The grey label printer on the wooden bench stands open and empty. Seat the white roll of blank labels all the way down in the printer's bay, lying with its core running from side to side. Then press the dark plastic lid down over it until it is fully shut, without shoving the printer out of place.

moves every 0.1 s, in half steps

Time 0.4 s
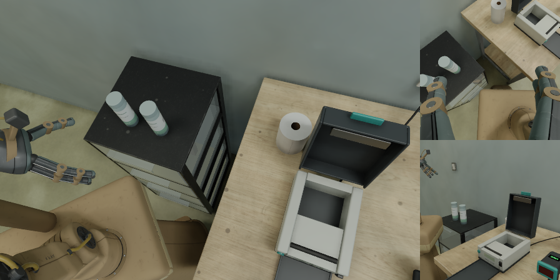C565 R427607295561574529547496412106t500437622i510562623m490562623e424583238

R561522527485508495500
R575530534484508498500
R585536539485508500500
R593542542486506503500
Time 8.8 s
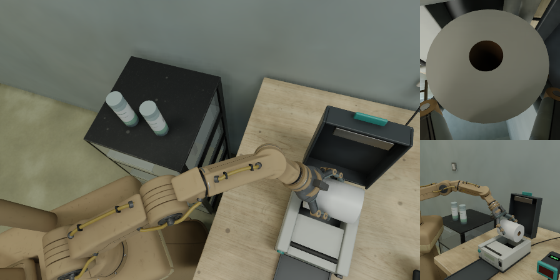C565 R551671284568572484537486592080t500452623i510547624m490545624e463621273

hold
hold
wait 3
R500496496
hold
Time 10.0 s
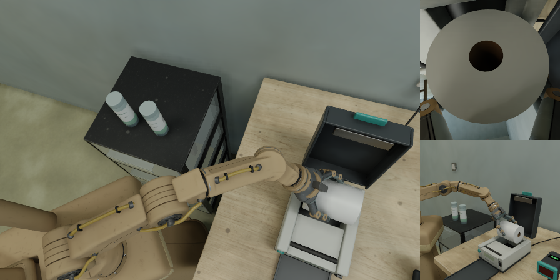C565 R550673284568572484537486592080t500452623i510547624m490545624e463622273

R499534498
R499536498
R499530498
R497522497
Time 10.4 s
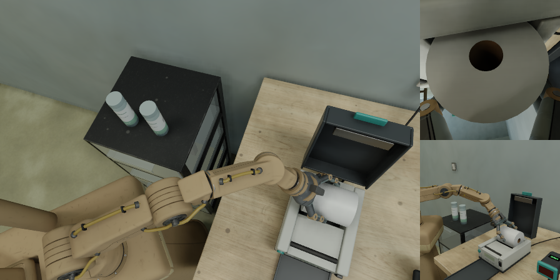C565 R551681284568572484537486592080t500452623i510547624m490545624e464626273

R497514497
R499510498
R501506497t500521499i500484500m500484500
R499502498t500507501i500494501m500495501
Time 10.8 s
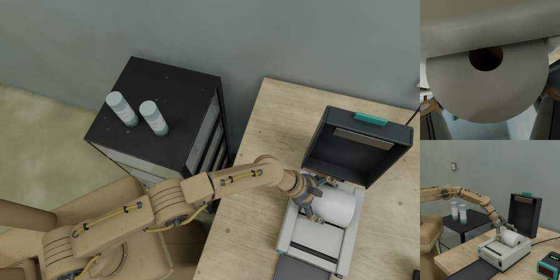C565 R551684284568572484537486592080t500452623i510547624m490545624e465628273

Rt500499500i500501500m500501500
Rt500499500m500501500
Rt500499500i500502500m500502500
Rt500494500i500506500m500506500
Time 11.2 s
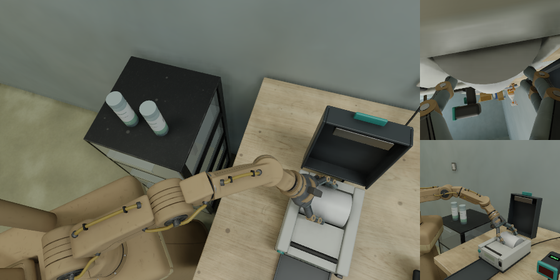C565 R550684284568571484537486592083t500450623i510548624m490546624e465628273

Rm500507500
hold
hold
hold
hold
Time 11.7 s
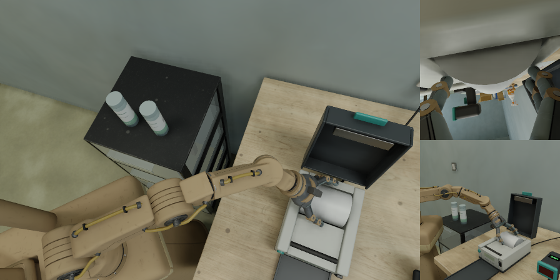C565 R550684284568572484537486592094t500445623i510554624m490553624e465628273

hold
hold
R495476498497502499500
R486452497494502500500t500503499i500499499m500499499
R468438502487502501500t500509499i500493499m500493499
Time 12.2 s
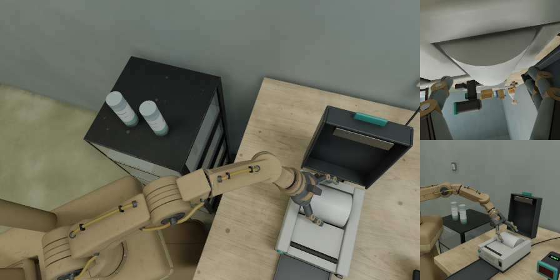C565 R549679284568571481538488592093t500446623i510553624m490553624e463623274

R451430512480502499500t500512500i500489500m500489500
R433428527476502495500t500502501i500498501m500499501
R425432544474498489500t500509501i500493501m500493501
R431436559475492482500t500498500i500496500m500496500
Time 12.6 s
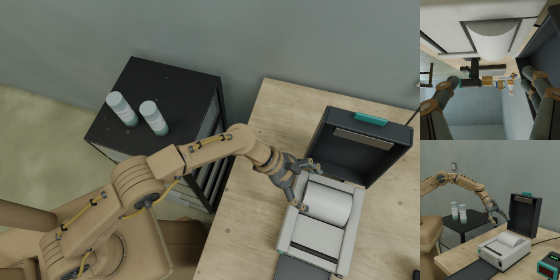C565 R535663290571564470537502593078t500454623i510546624m490546624e454608279

R445442570476486473500t500500499i500498499m500498499
R472452585481482465500t500500499i500499499m500499499
R504460594487478458500t500503500i500497500m500498500
R531466591491474456500t500514500i500489500m500489500
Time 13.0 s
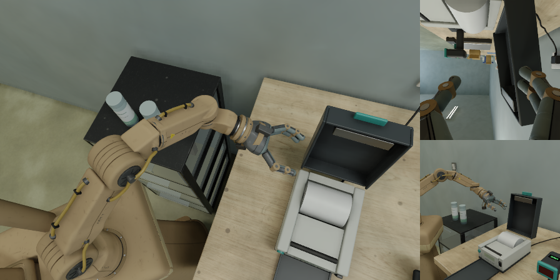C565 R529652308588539473527508596072t500456622i510542623m490542623e446608288

R549472577493472455500t500501500i500499500m500499500
R563478543500480463500i500502500m500502500
R569484511506488474500
R562488492508492482500t500498500
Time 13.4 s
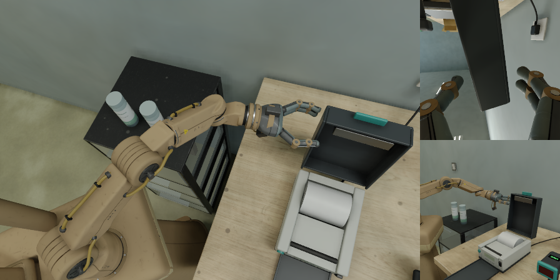C565 R542646319598514485514503599068t500458622i510540623m490541624e451620291

R544494486504496490500
R524498490503498497500
hold
hold
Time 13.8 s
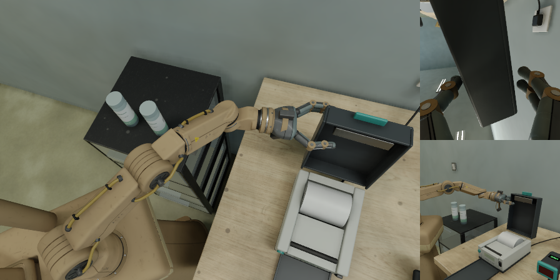C565 R548645317599510488512500599069t500457623i510541623m490541623e454625290

hold
hold
hold
R503502497
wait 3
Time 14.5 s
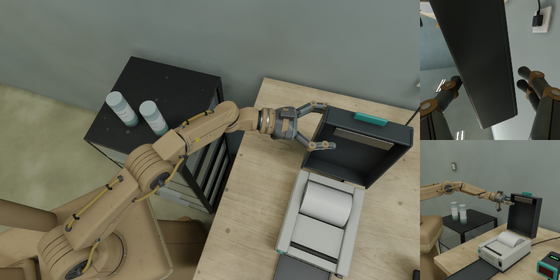C565 R548645317599510488512500599069t500457623i510541623m490541623e454625290

R492492481512504497500
R485484463524510495500
R478482446532514493500
R473484435540514492500
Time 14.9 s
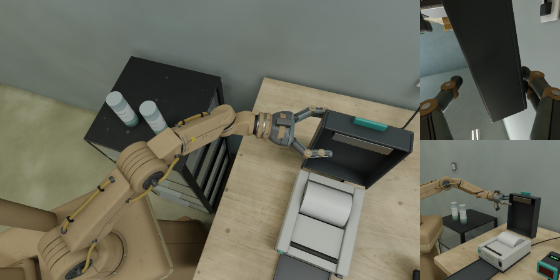C565 R545643311598509483518485597070t500457623i510541623m490543623e452617287

R472488427544514491500
R473496423544516491500
R474506422541518490500m500498500
R477516423541518490500
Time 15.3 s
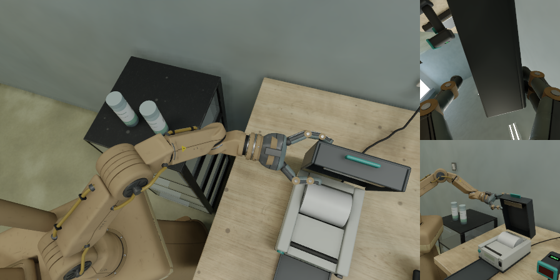C565 R538642295597508475525453585070t500457623i510541623m490543623e450606282

R478526425540516492500
R479532427538516493500
R480540430537516496500m500499500
R481546437536514498500
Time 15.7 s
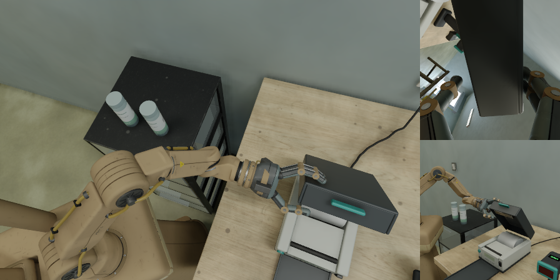C565 R533649279594511467530430564070t500457623i510541623m490541623e450603277

R482550447532512500500
R485550452529512501500
R488550460526512505500
R490550465524510505500
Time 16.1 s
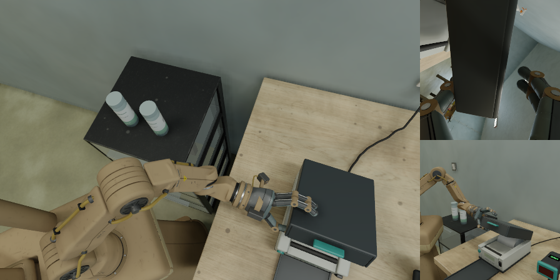C565 R529660268591519463535418544070t500457623i510541623m490541623e453604275

R490548471522510506500
R491544478521508509500
R491540482521508509500
R489536483523508510500
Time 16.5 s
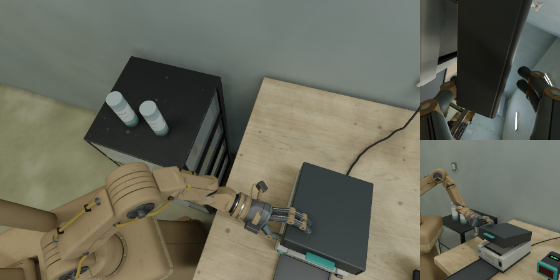C565 R527670263587529461542413528070t500457623i510541623m490541623e455606274

R482530488528508516500t500500499
R476524495532508521500
R475516497531508522500
R480512498525506520500t500501500
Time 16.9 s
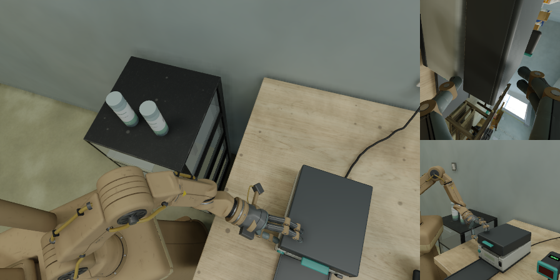C565 R522676262580549465554416506070t500457622i510541623m490541623e453602271

R489516500515502511500
R497522499
R502524499
R502522499
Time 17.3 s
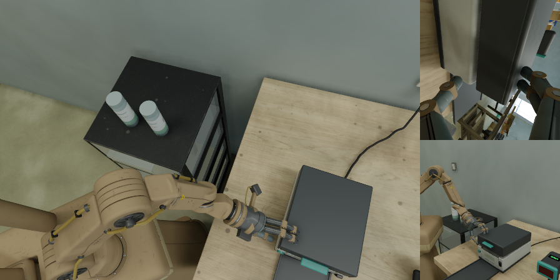C565 R520680262577555467558418499072t500457622i510544623m490542623e453602270

R504520498
R506520498499500503500m500497500
R506520498i500491501m500495500
R506520500i500488502m500492501
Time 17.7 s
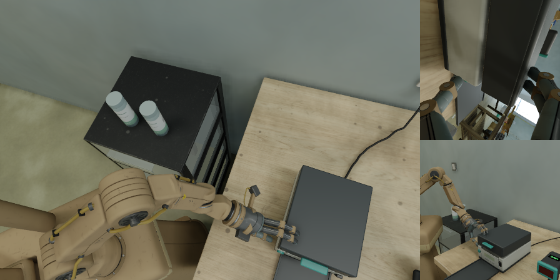C565 R520682262578554467557418499079t500457622i510552621m490549622e455604271

Ri500484502m500489501
Ri500481503m500487502
R508512499i500479502m500485502
Ri500477502m500483502
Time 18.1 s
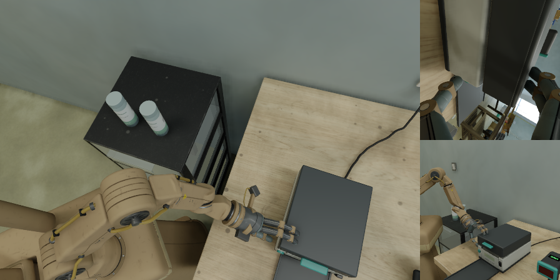C565 R520682262578553467556417499079t500457622i510552621m490549622e455605271

Ri500475502m500482502
Ri500475501m500482501
Ri500475501m500483501
R504512500499498507500i500475500m500484500
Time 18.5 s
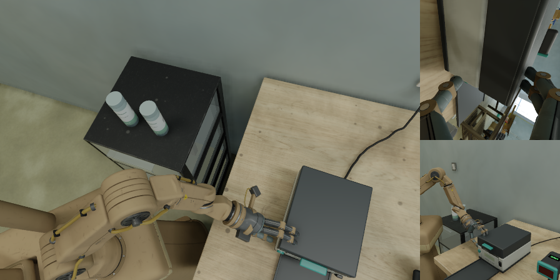C565 R520683262578553467556417498074t500457622i510547622m490544623e455605271

R504514500497498510500i500474500m500484500
R504518500496496512500i500473500m500483500
R504520500i500472500
R506522500497498510500i500471500m500482500
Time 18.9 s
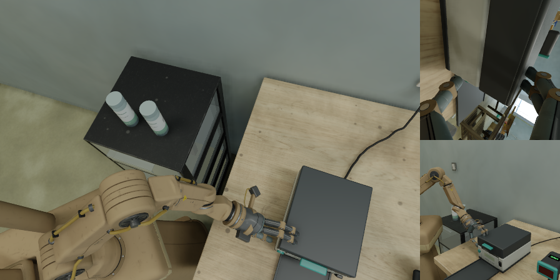C565 R520683262577555467558418499075t500457622i510548622m490545623e455605271

Ri500469500
Ri500468499m500481500
Ri500467499m500480500
Ri500466499
R504514500i500465498m500479499
R500492504i500464498m500478500
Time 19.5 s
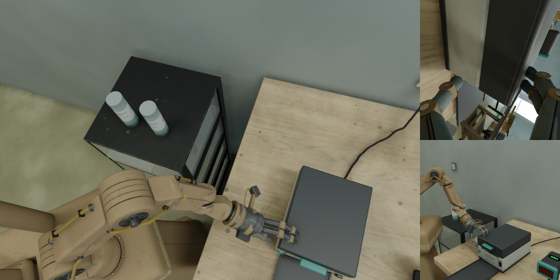C565 R520682262577555467557418499074t500458622i510547622m490544623e455604271

R490466508t500493500i500470500m500486501
R477444512t500488500i500481502m500497502
R467428514t500484501i500494504m500516503
R465426514t500485500i500526503m500525501
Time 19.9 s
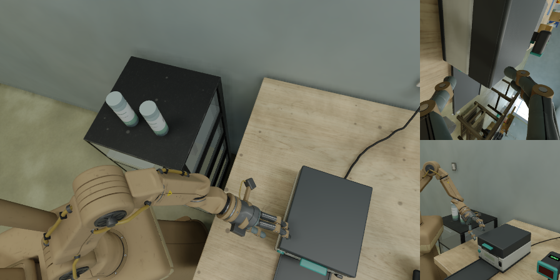C565 R516671265575557468560420500070t500446622i510525626m490537626e446595269

R469436513i500534499m500522499
R474448511t500494500i500530496m500517497
R480462508i500518495
R491480504t500499500m500505498
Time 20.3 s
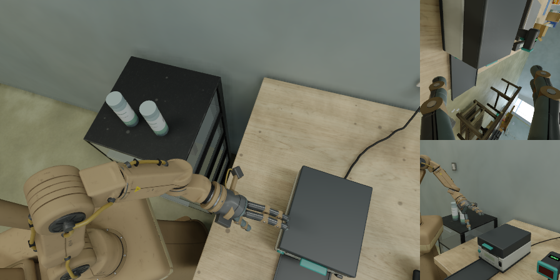C565 R509659268575557467561421501106t500435622i510559625m490561624e436588267

Rt500501500
hold
R501502497
hold
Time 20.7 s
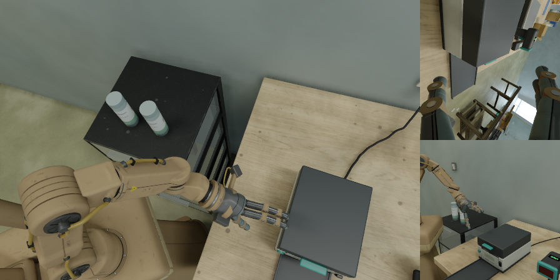C565 R509659268575557467561421501106t500436622i510563623m490562623e435587267

hold
hold
hold
hold
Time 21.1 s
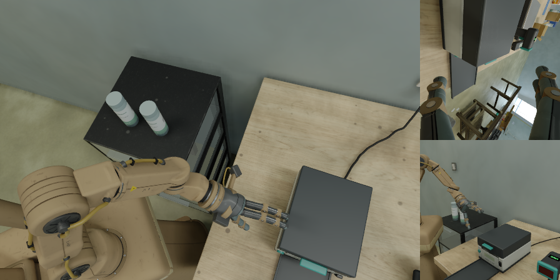C565 R509659268575557467561421501106t500436622i510563623m490563623e435587267

hold
hold
hold
hold
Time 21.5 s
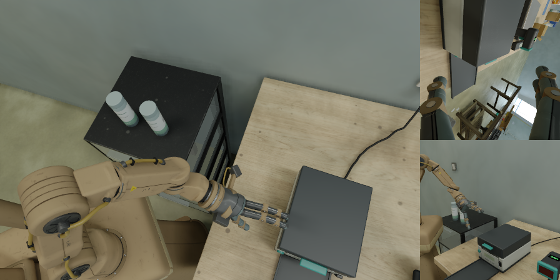C565 R509659268575557467561421501106t500436622i510563623m490563623e435587267

done
